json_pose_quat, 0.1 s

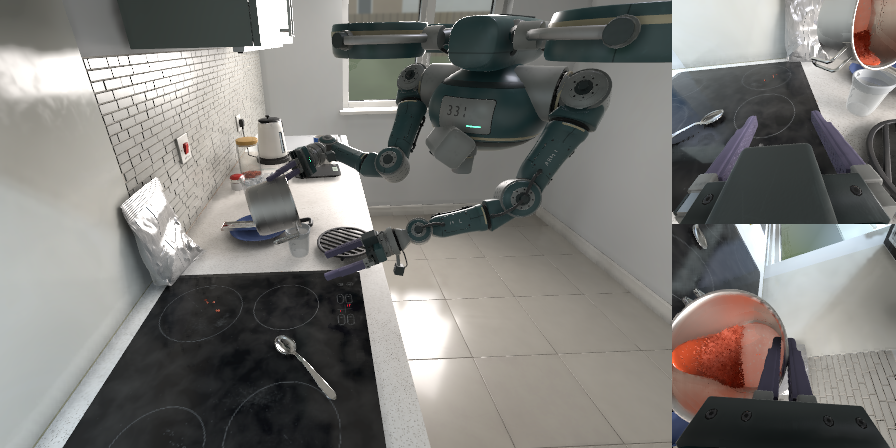R 416 -370 241, 98 6 -18, 19 -31 93, 8. L 428 -153 81, 65 -66 -38, -71 -70 0, 80. Camera 907 330 565, -63 -61 -48, -68 73 -2
{"right": {"position": [0.416, -0.370, 0.241], "rotation": [0.358, 0.611, 0.468, 0.530], "gripper": 0.008}, "left": {"position": [0.428, -0.153, 0.081], "rotation": [0.218, 0.766, -0.321, 0.513], "gripper": 0.080}}

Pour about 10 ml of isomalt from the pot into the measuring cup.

{"right": {"position": [0.414, -0.369, 0.243], "rotation": [0.368, 0.601, 0.468, 0.533], "gripper": 0.000}, "left": {"position": [0.429, -0.154, 0.081]}}
